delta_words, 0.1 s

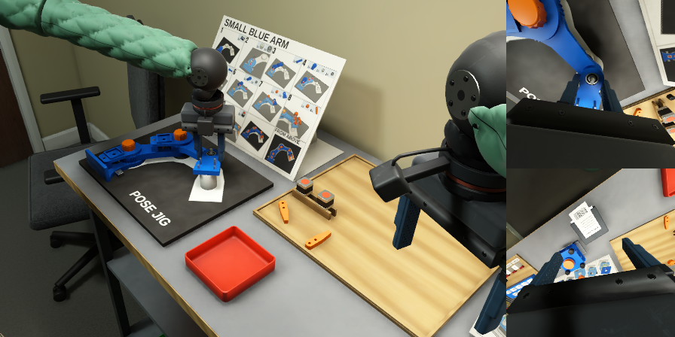R 196 364 325, 0 100 0, -42 0 91, 110. L -93 593 886, 0 100 -1, 100 0 -10, 39. Base. Camera 663, 0 58 81, 100 -1 0

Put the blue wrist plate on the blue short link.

R right 0 L down 1 tipaway 0 open 15 B500500500
